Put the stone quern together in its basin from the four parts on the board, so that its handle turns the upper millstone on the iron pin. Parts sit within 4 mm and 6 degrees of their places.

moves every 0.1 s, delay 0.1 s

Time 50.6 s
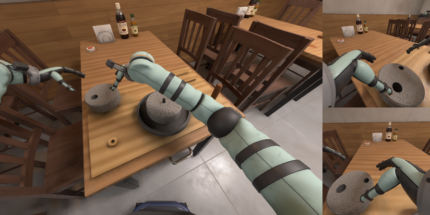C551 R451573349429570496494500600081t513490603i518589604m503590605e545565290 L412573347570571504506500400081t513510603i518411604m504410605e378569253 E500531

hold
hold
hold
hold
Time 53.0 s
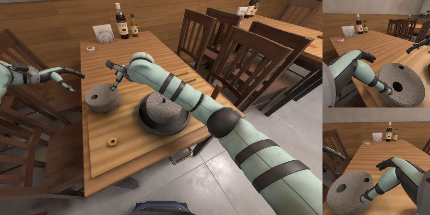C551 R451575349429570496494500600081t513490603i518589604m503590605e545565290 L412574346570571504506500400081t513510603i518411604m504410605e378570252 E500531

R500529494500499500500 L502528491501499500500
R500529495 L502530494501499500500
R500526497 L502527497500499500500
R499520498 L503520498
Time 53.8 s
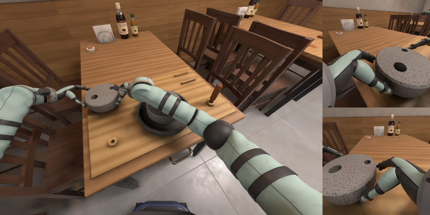C551 R449594347429570494492500600081t513490603i518589604m503590605e544575286 L414594344570571506508500400081t513510603i518411604m504410605e380581246 E500531

R493498498 L510499500
R493498497 L510498499i501503501
R494498497 L509498499i502505502
R494498497i503497501 L509498499t504498501i503507503
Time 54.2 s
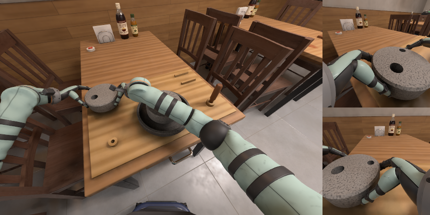C551 R446594347430571494492500600081t510487602i516592603m503590605e542575286 L416594344570571506509500400081t510513602i515406602m503410605e381582246 E500531

R493498497t505505502i503496502 L510498499t505497502i503509504
R492498497t506506503i503494503 L511499500t507496502i504510504m501502500
R492497496t508508503i504493503 L511499499t508494503i504512505
Rt509510504i504491504 Lt509492503i505513505m501503500
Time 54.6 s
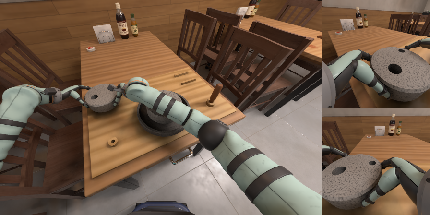C551 R445594347430571495493500600081t507484600i515594602m503590605e540574285 L418594344570571507510500400081t508515601i514405601m503408605e381582247 E500531

Rt511512505i505490504 L510499498t511491504i505514506
Rt512514505i505489504m501499500 Lt512490504i505516506m502504501
Rt513515506i506488505 Lt513488505i506517506
Rt514517506i506488505 Lt514487505i506518506
R494496495t514519506i506487504 L511497498t515486505i506519506m502504501
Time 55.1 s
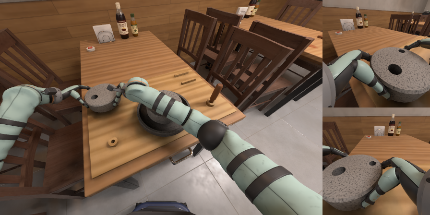C551 R445594347430571495493500600081t508482600i515593602m503590605e540574285 L418594344570571507510500400081t508516601i514406602m503409605e381581246 E500531

R494493495500498501500t515520507i506486505 L511495498t515485505i506520506
R494491495t516522506i507485505 L510492498t516484505i507521506
R494488494t517523506i507485505 L510489498t517483505i507522506m502504501
R496484493t518525507i507485505 L511485497t518481505i507522506
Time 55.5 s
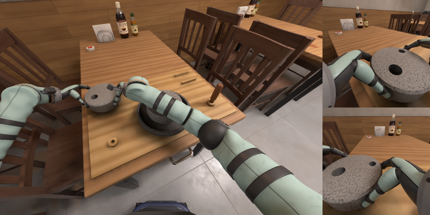C551 R446593346430571495493500600081t508483600i515593603m504590605e541574285 L418593344570571507510499400081t509516601i514407602m503410605e381581246 E500531

R498480493t519526506i508483505 L513482496t518480505i507523506
R501477492t520528506i508482505 L515478495t518479505i507524506m502504501
R503473492t521530507i508481506e503488505 L517474495t519478505i508524506e502495510
R506468492t522531506i508480506 L519470495t519477505
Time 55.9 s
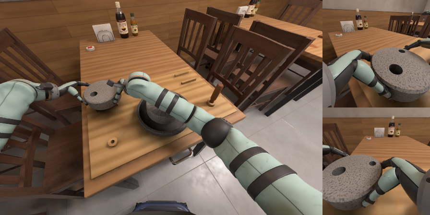C551 R448588345430571495493500600081t508484601i515593602m504590605e543573286 L420587343570571507510500400081t510515601i515407602m504410605e380578246 E500531

R510464491500500501500t523532506i508479506 L523466495t519475505i508524506
R517464489500501501500i508478506 L531466493501504499500t519474505
R525467486500502502500t523531505i507477506 L538469491500506499500t519473505i507523506
R531474484500504502500i507476506 L545475491500506499500t519472505i507523506m500504501
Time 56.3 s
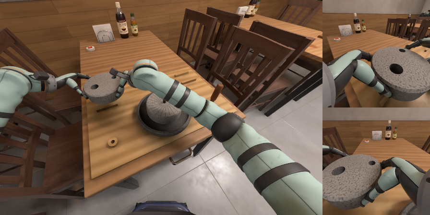C551 R457576343430571496495500600081t510485601i517593602m504589605e550570288 L428576341570571505507500400081t512515601i517406602m505410605e379573249 E500531

R534480483500505501500t523531505i506475506 L549480491501507499500
R534483483500505501500i506474506 L550483491501508499500t519471505i507523506
R534484483500505501500i505473506 L550484490500508499500e516501524
R534486482500505501500 L550486489500508499500t519470505m499504500e518503525
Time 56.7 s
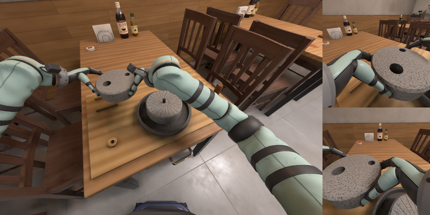C551 R474570338429571502503500600081t511485601i518593603m504589605e564572288 L444570339570571499499500400081t512515602i518406602m505410606e380570255 E500531

R534487482500506501500t523531505i505472506 L551487489501508499500
R534490483500506500500i505471506e528499494 L551489490501508499500
R535491484500505500500i505470506 L552491490500508499500
R535494484499505501500i505469506 L552493489500507499500
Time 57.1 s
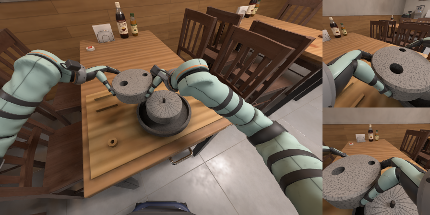C551 R492567332430571510513499599081t512484601i518593603m504589605e579573284 L462567336569571492489500401081t512515602i518406602m503411605e386570263 E500531

R534495484500505501500 L551495488501507499500
R529496485500505500500t522531505i504468506 L547496489501507499500
R525496487499504500500 L543495490500506499500e527507520
R520496489499503501500t522531505 L537495490500505499500t520470505m500502501
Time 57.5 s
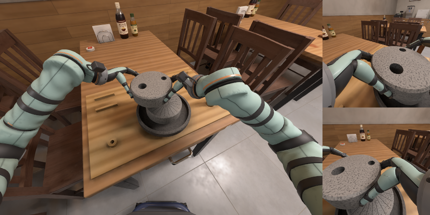C551 R508567327431571516522499598081t512484601i518592603m504589605e593574278 L479567333568572486480500402081t512515601i518406602m503411605e394571271 E500531

R515497490500503501500 L532496491501505499500
R509496492t522531505i504468506 L526495492501504499500
R503495494500501500500 L520495492m500502500
R498496496i504467506 L514495493
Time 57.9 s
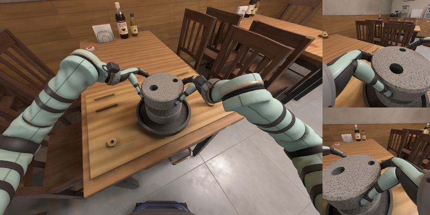C551 R517567324432571519526499596081t512484601i518592603m504589605e601574273 L488567332568572483476499403081t512515601i518406602m503411606e401572276 E500531

Rt522531505
Ri504467505 Lt520470505m500501500
hold
R492495497t522532505i504467505 L508495495501502499500
R491498496500499502500 L509497494t521471505
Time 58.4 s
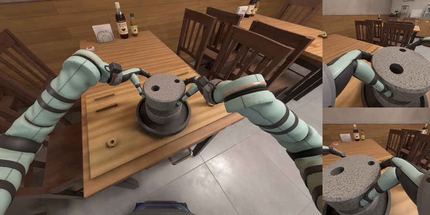C551 R518567324433571520527499596081t513482600i518591604m504589605e603574272 L489567331568571482475499403081t512515601i518406602m503411605e402572277 E500531

R491501496500499503500t521533505 L509499494501501500500
R491505497i504466504 L509503494m501500500
R491507497 L509506494501502500500
R491508497500499501500 L509507494
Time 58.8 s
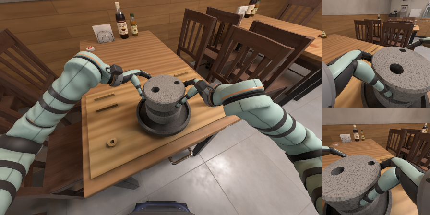C551 R518570324432570520527499596081t513482600i517591604m504589605e603576270 L489569331567572482475499403081t512515601i518407603m503411605e402573276 E500531

R491507498 L509506494501501499500
R491506498i505465505 L509506494
R491505497t521533505 L509505494
R492504498 L509505494
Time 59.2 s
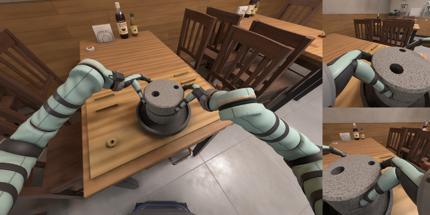C551 R517575323432570520528499596081t513483601i517591603m504589605e603580268 L489574331567572482474500403081t512515601i518407603m504411605e402576275 E500531

R492503498 L510503494
R491500498 L510500494
Rt520533505i504465504 Lt520471504
Ri504464504 Lm500499500
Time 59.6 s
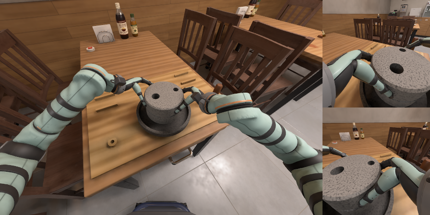C551 R518578324432570521528499596081t513482601i518591603m504589605e603582267 L489577332567572482474500403081t513516601i518406602m504411605e402578274 E500531

R491498498t519533505
Ri503464504
R493498498 L508498495t519470505
R496498498t518533505 L506498496t519469505i505522506
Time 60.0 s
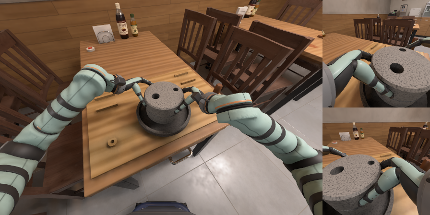C551 R518578324432570521528499596081t514483601i519591604m504589605e603582267 L489577332567572482474500403081t513516601i519406602m504410605e402578274 E500531

R497498498 L505497497t518469505
R499497498t516533505 L504497498
R502497498t514532505 L502497499t515469505i503522505
R505496498t512532505 L499496499t514469505
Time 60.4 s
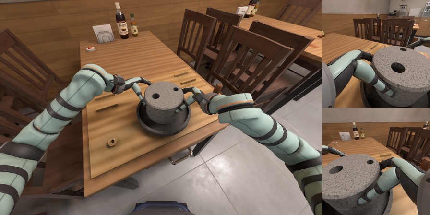C551 R519578324431570520527499596081t517484601i521590604m504589605e604582266 L489577332567572482473501404081t516515602i521407603m504410605e401578274 E500531

R508494497t510531505i499467503 L494494501t512470505i501521505
R510492495t507529504 L489492502t510471504
R511487495t505522502i499480500 L486487503t507475503i500517503
R514481497t497509501i498500500m500497500 L486483504t504480502i499511502
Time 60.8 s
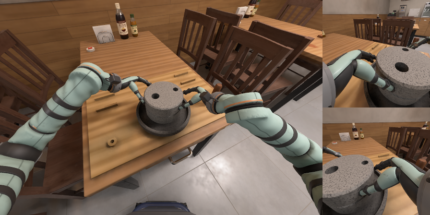C551 R523577323431569520527499596067t522501606i522570608m504589605e608580264 L485576333567572481473501404080t521506605i522417606m504410605e399577273 E500531

R526480505500496501500t491498498i497519498m500491500 L486483504t502489501i498498500
R538484512500492502500t490497498i497524498m500488500 L487484504t496504500i496486498
R545490518500489502500t493498498i498517497m500488500e521491478 L493489502t490518498i497486497
R547495523500487502500t496497499m500488500e514496483 Lt489521497i497489497
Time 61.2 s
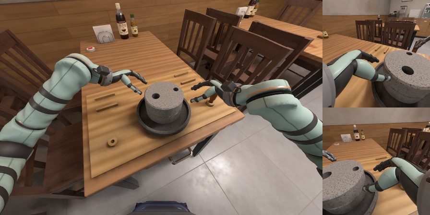C551 R534570325429569515521500598059t516508606i519578607m504582605e617573258 L479570335567572481473500404060t524489607i520422607m504410605e397573274 E500531

R548497525500486502500t498500499m500495500e507498490 Lt492517496
R548497525501486502500m500495500e501499499
R545498524501487502500t501515499i499490502m500496500e495500507
R540499521501488502500t500501500i500498500m500498500
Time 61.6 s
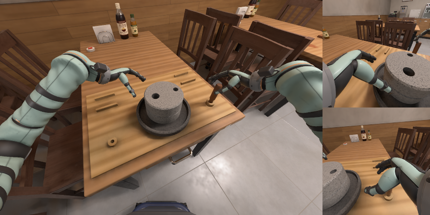C551 R555569336425566500500501600058t513508604i518585605m504572605e621572253 L478569336567572482473500404081t513510603i518411604m504410605e396572274 E500531

R531498516501491501500i500494499
R522498511500494501500i500493499 L499498498
R511498506500496500500i500491499
R503498501t500509500i500496501m500497500
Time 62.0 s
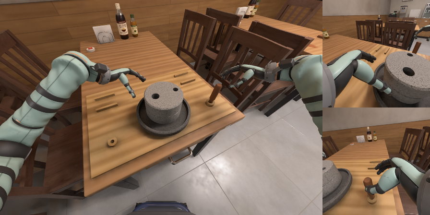C551 R570569343424564489485500599051t513510604i518577605m504570605e618571258 L478570336567572482473500404081t513511603i518411604m504410605e396572273 E500531

Rt502525495i500488500m500491498
Rt500498500i500497500m499500500
Rm500503500
hold
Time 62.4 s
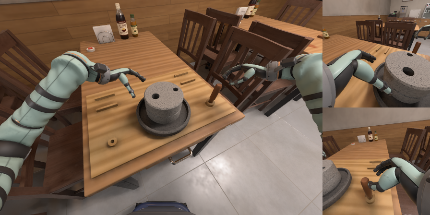C551 R571569344424564488484500599029t514524603i518567606m504564604e617570259 L478570336567572482473500404081t513511603i518411604m504410605e396572274 E500531

R498498498 L499498499
R497497498 L498497499
Le503504501
L499498499
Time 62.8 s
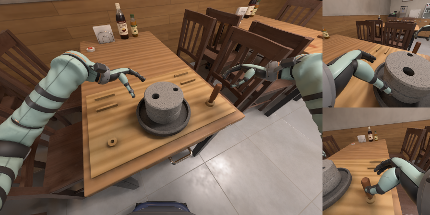C551 R570569344424564488484500599048t513509604i518569606m504570605e618570259 L478569336567572482473500404081t513511603i518411604m504410605e396572273 E500531

hold
hold
R497505498
R494512498
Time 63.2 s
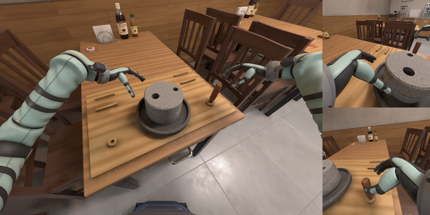C551 R570569344424564488484500599048t513509604i518569606m504570605e618570259 L478569336567572482473500404081t513511603i518411604m504410605e396573273 E500531

R492518498
R490521497
R490522497
R490521497
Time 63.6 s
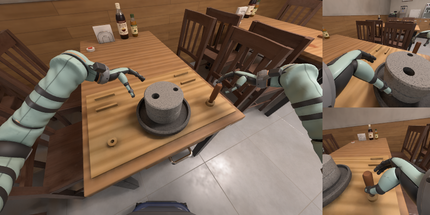C551 R566578343424564488484500599048t513509604i518569605m504570605e616575257 L478569336567572482473500404081t513511603i518411604m504410605e396573273 E500531

R492518498
R493514498
R496507498
hold
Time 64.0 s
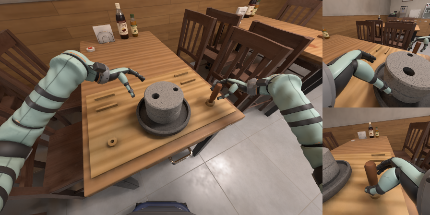C551 R563586342424564488484500599048t513509604i518569605m504570605e614580256 L478569336567572482473500404081t513511603i518411604m504410605e396573273 E500531

hold
Rt500504500i500498500m500498501
Rt500506500i500495500m500495501
Rm500495500
Rt500505500i500495500m500495500
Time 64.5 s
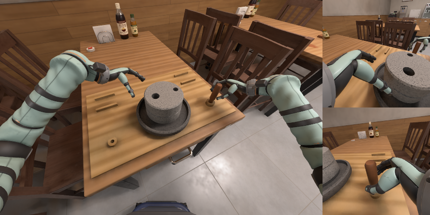C551 R563586342424564488484500599042t513513605i518567606m504567606e614580255 L478569336567572482473500404081t513511603i518411604m504410605e396573273 E500531

Rt500504500i500494500m500494500
Rt500504500
Rt500504500i500494500m500495500
Rt500504500i500494500m500494500
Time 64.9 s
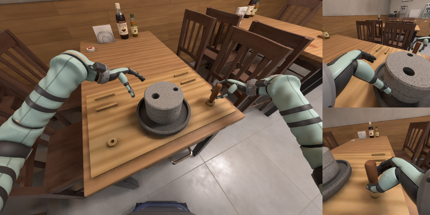C551 R563586342424564488484500599031t513517605i518560606m504561606e614580255 L478569336567572482473500404081t513511603i518411604m504410605e396573273 E500531

Rt500504500i500494500m500494500
Rt500504500i500494500m500494500
Rt500501500i500498500m500499500
Rt500505499i500497499m500499499
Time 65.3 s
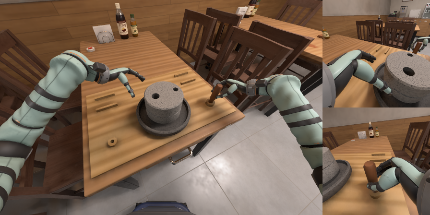C551 R563586342424564488484500599024t513519605i518555606m504555606e614580255 L478569336567572482473500404081t513511603i518411604m504410605e396573273 E500531

Rt501510497i500495498m500498498
Rt501513497i500493498m500496498
R499497499
R499491499i499492498
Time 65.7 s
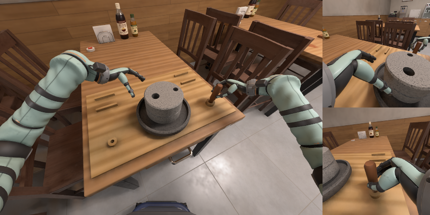C551 R563586342424564488484500599022t513521604i518555606m504556605e614580255 L478569336567572482473500404081t513511603i518411604m504410605e396573273 E500531

R500484499
R500478499
R498474498
R493472497
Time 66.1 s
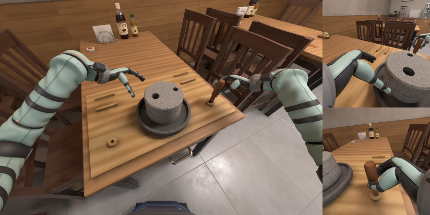C551 R563579342424564488484500599022t513521604i517555606m504555605e615577256 L478569336567572482473500404081t513511603i518411604m504410605e396573273 E500531

R487470497
R481465496e497488512
R477461494
R474458493
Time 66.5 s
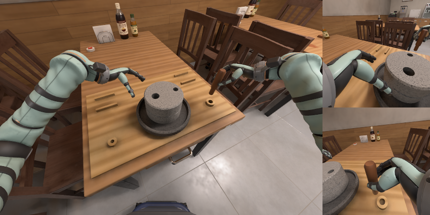C551 R557566341424564488484500599022t513521604i517555606m504555605e616571260 L478569336567572482473500404081t513511603i518411604m504410605e396573273 E500531

R472457493501499500500
R468461493501495500500
R465469493500491500500
R465481493500487501500
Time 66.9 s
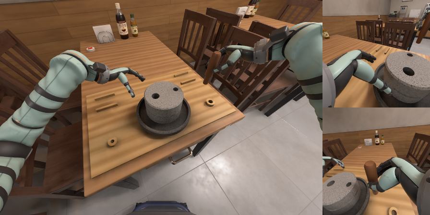C551 R543549339425565484479500598022t513521604i517555606m504555605e614562267 L478569336567572482473500404081t513511603i518411604m504410605e396573274 E500531

R468493494500484501500
R469498494500482500500
R470500494500482500500
R472500494501484500500
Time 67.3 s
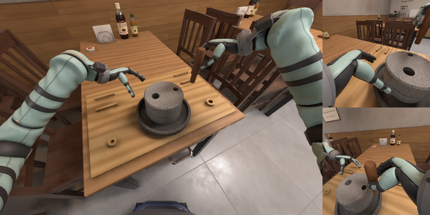C551 R529547336432565466455500590022t513521604i517555606m504555605e605559276 L478569335567572482473500404081t513511603i518411604m504410605e396573273 E500531

R474500494501485501500
R477500495500487501500
R481499496500490500500
R487499497500493500500
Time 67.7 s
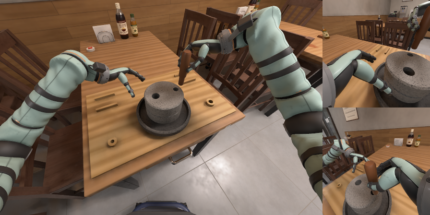C551 R519547334440564452437500578022t513521604i517555606m504555605e595559283 L478569335567572482473500404081t513511603i518411604m504410605e396573273 E500531

R491499497500495500500
hold
hold
R500498499
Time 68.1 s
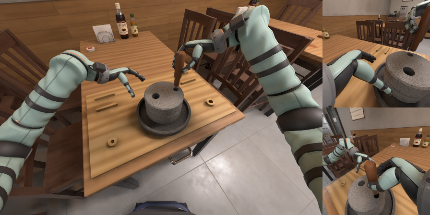C551 R516548333443564448433500574022t513521604i517555606m504555605e591558286 L478569335567572482473500404081t513511603i518411604m504410605e396573273 E500531

hold
R500499499
R500504500500500499500
R500508500499500499500
R500509500
R500508500e494508501
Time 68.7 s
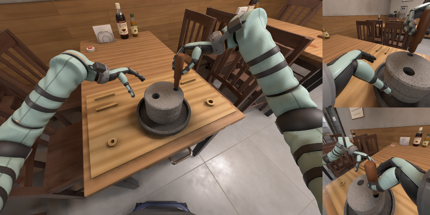C551 R515550333444564448433501574022t513521604i517555606m504555605e591559286 L478569335567572482473500404081t513511603i518411604m504410605e396573273 E500531

R500508499
R500508498
R500509499500500499500
R500511499
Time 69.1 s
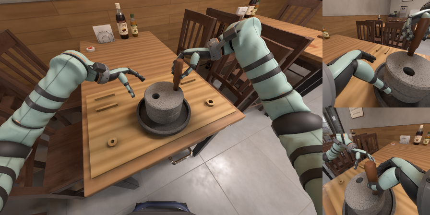C551 R515554334444564448433501574022t513521604i517555606m504555605e590562285 L478569335567572482473500404081t513511603i518411604m504410605e396573273 E500531

R500511499
R500509498
R501505498
hold
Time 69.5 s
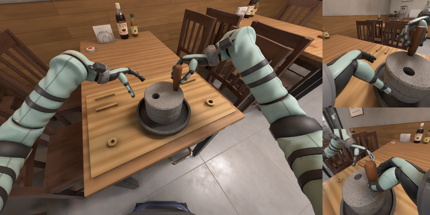C551 R515559334444564448433502574022t513521604i517555606m504555605e590565284 L478569335567572482473500404081t513511603i518411604m504410605e396573273 E500531

hold
hold
Rt500506499i500496499m500498500
Rt499500500i500499500m500499500
Rt500499500i500501500m500501500
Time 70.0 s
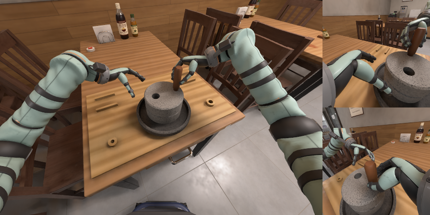C551 R515560334444565448433502574022t513520604i517555606m504556605e590565284 L478569336567572482473500404081t513511603i518411604m504410605e396573273 E500531

Rt500498500i500502500m500502500
Rt500498500i500503500m500503500
Rt500498500i500503500m500503500
R500498499t500493500i500510500m500509500
Rt500490500i500512500m500511500
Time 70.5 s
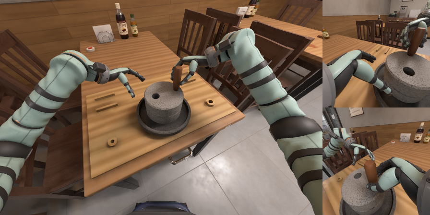C551 R515560334444565448433502574028t513518605i518558606m504558605e590565284 L478569335567572482473500404081t513511603i518411604m504410605e396573273 E500531

Rt500492500m500510500
Rt500496500
hold
hold
